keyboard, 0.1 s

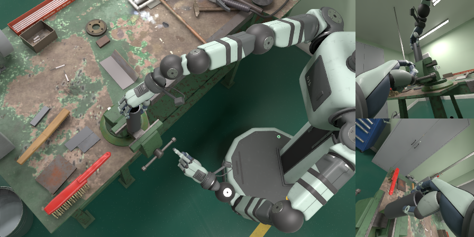R -94 895 455, -18 98 -10, -89 -20 -41, 37, tips 13 16 104, 18 63 105, 3 68 105, -11 66 102. L 63 1091 386, -60 35 72, 59 80 10, 0, tips 28 -66 79, 24 -92 102, 4 -34 53, -8 -32 49. Camera 2002, 4 90 44, 100 -5 0

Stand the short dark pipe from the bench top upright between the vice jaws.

R> d1 f1 x15
